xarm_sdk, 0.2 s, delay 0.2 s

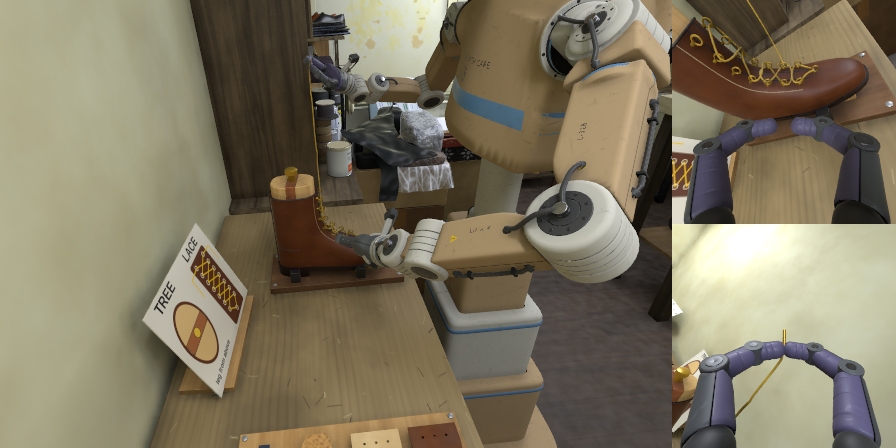R 442 -231 486, 59 69 42, 45 -72 53, 0, tips 0 -7 131, 0 7 131. L 374 112 150, 28 -83 -47, -86 -1 -51, 12, tips 0 15 130, 0 -14 131. Base. Camera 447 828 642, -4 -86 -51, -100 8 -5
right.set_servo_cartesian([441.6, -231.1, 485.9, 51.3, -47.3, 169.7])
right.set_gripper_position(0)
right.move_thumb(0.0, -7.0, 130.6)
right.move_index(0.0, 6.9, 131.4)
left.set_servo_cartesian([373.9, 111.6, 150.0, -133.0, -46.3, -127.3])
left.set_gripper_position(84)
left.move_thumb(0.0, 14.9, 129.7)
left.move_index(0.0, -14.2, 130.8)
base.move(0.0, 0.0, 0.0)

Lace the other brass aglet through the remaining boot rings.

right.set_servo_cartesian([440.3, -224.8, 343.6, 73.9, -42.5, 152.5])
right.move_thumb(0.0, 1.4, 124.5)
right.move_index(0.0, -6.6, 122.4)
left.set_servo_cartesian([373.8, 111.5, 149.9, -133.0, -46.3, -127.3])
left.set_gripper_position(82)
left.move_thumb(0.0, 14.4, 130.2)
left.move_index(0.0, -14.0, 130.6)
base.move(0.0, -0.1, 0.0)
